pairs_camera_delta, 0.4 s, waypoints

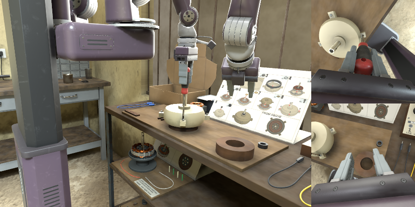R 266 -38 715, 30 61 74, 89 11 -45, 46. L 112 -87 863, -2 97 24, -53 20 -83, 32. Base. Camera 352, 1 -97 -24

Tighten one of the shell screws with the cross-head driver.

R: position x=+0 y=+0 z=+0 | L: position x=-2 y=+1 z=+1 rotation rx=-0.9 ry=+50.9 rz=+12.6 grip=-10 | base forward=+0 left=+0 turn_left=+0.0
